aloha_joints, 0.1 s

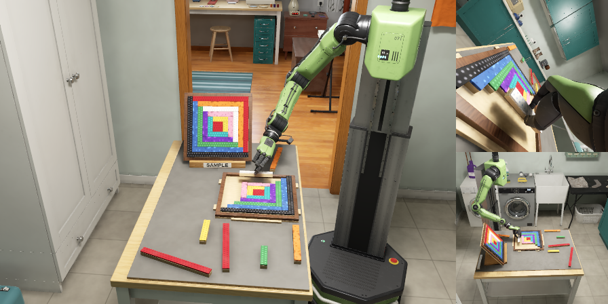R joints -23 37 96 -14 10, 427 -393 70, 42 -34 -84, 89 32 32, 8, tips 15 30 124, 16 61 125, 7 45 63, -10 42 56. Torso joints 876. Base. Camera 1813 137 946, -80 -38 -47, -43 90 0
[-0.403, 0.650, 1.683, -0.240, 0.172, 0.08, 0.015, 0.030, 0.124, 0.016, 0.061, 0.125, 0.007, 0.045, 0.063, -0.010, 0.042, 0.056, 0.876, 0.000, 0.000, 0.000]

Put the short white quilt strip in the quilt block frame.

[-0.345, 0.586, 1.696, -0.404, 0.054, 0.00, 0.017, 0.048, 0.119, 0.018, 0.044, 0.119, 0.007, 0.045, 0.063, -0.010, 0.042, 0.056, 0.876, 0.000, 0.000, 0.000]
